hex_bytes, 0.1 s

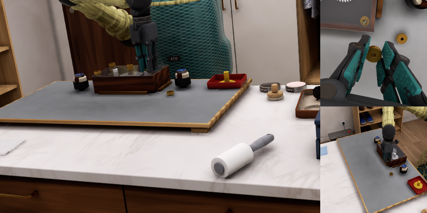R -93 400 1801, -1 100 0, 82 0 -58, 22. Camera 540, -4 29 96, 99 13 0

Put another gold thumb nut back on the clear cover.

8697D37CC7F57E9579E45
